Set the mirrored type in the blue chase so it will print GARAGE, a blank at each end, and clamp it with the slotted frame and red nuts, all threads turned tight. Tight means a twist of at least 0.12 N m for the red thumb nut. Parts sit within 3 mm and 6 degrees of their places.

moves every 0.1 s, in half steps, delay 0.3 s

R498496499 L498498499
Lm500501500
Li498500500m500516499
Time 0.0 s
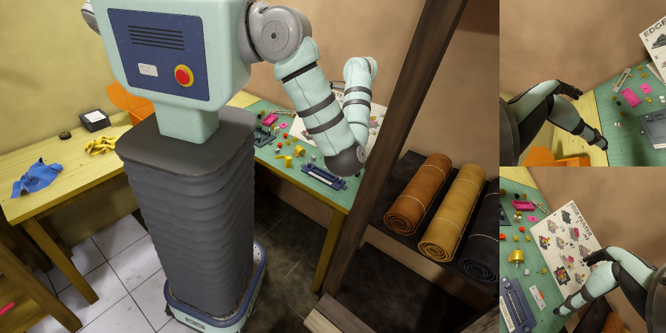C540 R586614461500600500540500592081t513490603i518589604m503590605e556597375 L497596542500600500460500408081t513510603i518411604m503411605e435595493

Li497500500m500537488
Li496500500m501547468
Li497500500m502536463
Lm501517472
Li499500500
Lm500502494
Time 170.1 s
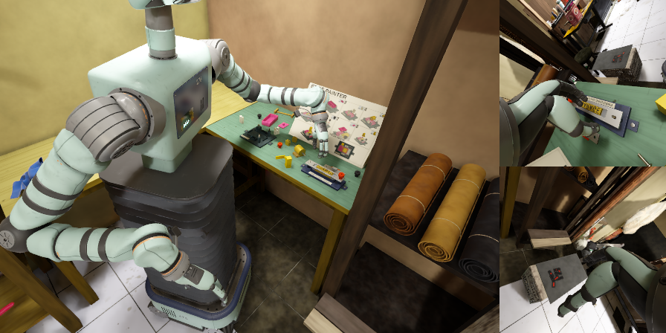C540 R472666330500600500595500468081t513490603i518589604m503590605e377621345 L568658465501600500473500596044t513489604i520432605m505432606e502622526

L445504570500464500500e401492525
L445504570500464502500e403492516
L445508570500462502500
L448514565502462500500
L456520554502464500500
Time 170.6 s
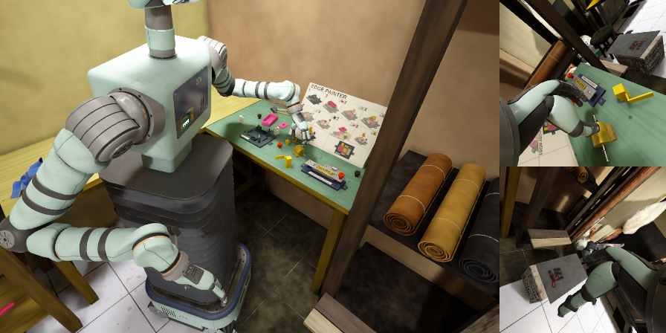C540 R472666330500600500595500468081t513490603i518589604m503590605e377621345 L552659485501600500441501581044t513489604i520432605m505432606e475621536

L466526544500464502500
L478526528500466502500
L489520515502472500500e466524465
L495510505502484500500e481518476
L498502500e496506491
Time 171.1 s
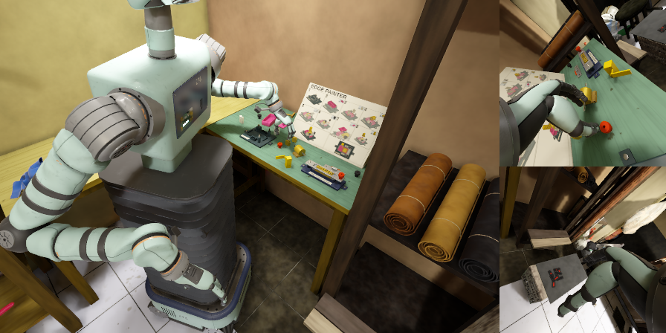C540 R472666330500600500595500468081t513490603i518589604m503590605e377621345 L539664501500600500416500554044t513489604i520432605m505432606e451620534

hold
hold
hold
hold
L501498498
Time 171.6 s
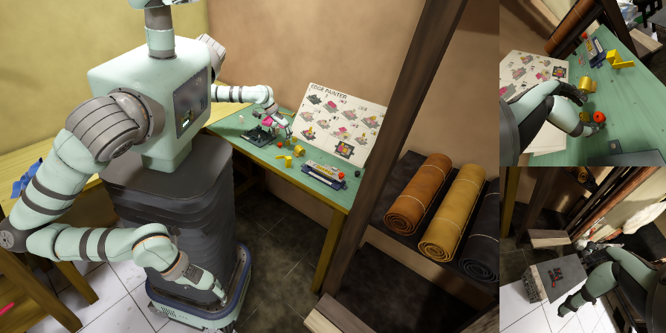C540 R472666330500600500595500468081t513490603i518589604m503590605e377621345 L538667503500600500409500543044t513489604i520432605m505432606e446623529

L503498497
hold
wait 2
L500508502t500493500i500506500m500506500
L499522502t500488500i500511500m500512500
L498530500498500500500t500487500i500512500m500512500
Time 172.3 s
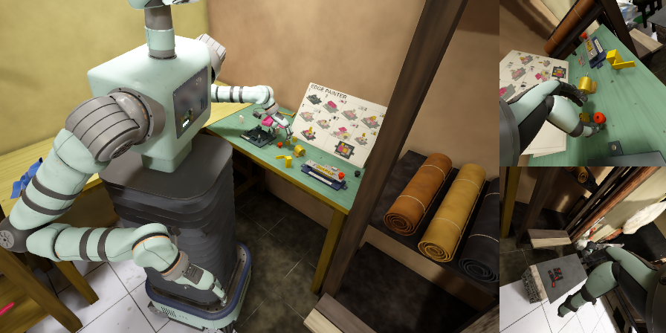C540 R472666330500600500595500468081t513490603i518589604m503590605e377621345 L538667503500600500410500543044t513489604i520432605m505432606e447624529

L500532500t500494500i500506500m500506500
L500528500t501491498i499505499m500505498
L500520500t500501500i500502500m500503500
L500510500t500498500i500504500m500503500
Lt501490497i499505498m500505498
